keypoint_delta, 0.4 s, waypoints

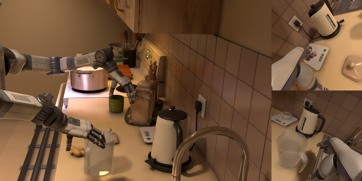R -157 535 1052, 13 94 31, 97 -19 15, 96, tips 15 -12 123, 21 106 124, 4 106 125, -13 107 122, -28 104 102. L -53 527 1520, 1 100 0, -88 0 47, 96, tips 15 10 123, 21 -105 124, 4 -107 124, -12 -104 122, -28 -103 103. Base. Camera 704, 1 30 95, 100 -4 0

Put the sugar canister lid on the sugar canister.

R500500501500500498500500498t500500500i500500500r500500500 L464548445538500509463500488t500483501i500513501m500520502r500517500l501512506 B500500500
